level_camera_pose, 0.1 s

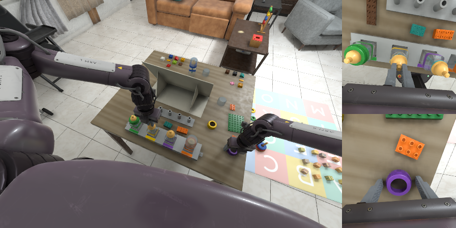R 341 702 210, 0 100 0, 99 0 -15, 74. L -103 569 306, 0 100 0, 94 0 -33, 11. Base. Head 14 57. Camera 717, 0 84 54, 100 0 0
R585675303500600500599500485074 L474642326500600500594500467011 B500500500 E500500

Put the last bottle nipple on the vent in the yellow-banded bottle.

R585675303500600500599500485049 L474642326500600500594500467030
